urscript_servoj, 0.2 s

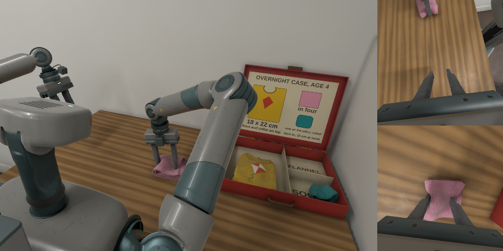R joints 129 12 -125 104 -59 70 66, 548 -70 20, 2 -17 -99, 10 -98 17, 61. L joints 129 63 -105 101 127 -94 -48, 520 344 170, 0 -34 -94, -100 -1 1, 42. Torso joints 457. Base. Camera -207 -337 651, 85 21 -48, 27 -96 6
servoj([2.2460, 0.2158, -2.1899, 1.8193, -1.0321, 1.2200, 1.1529]) # right
rq_move(133) # right
servoj([2.2596, 1.0957, -1.8327, 1.7560, 2.2139, -1.6372, -0.8424]) # left
rq_move(172) # left
set_torso([0.457])
set_base([0.000, 0.000, 0.0000])

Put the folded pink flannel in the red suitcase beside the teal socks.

servoj([2.2464, 0.2124, -2.1974, 1.8162, -1.0354, 1.2315, 1.1496]) # right
rq_move(147) # right
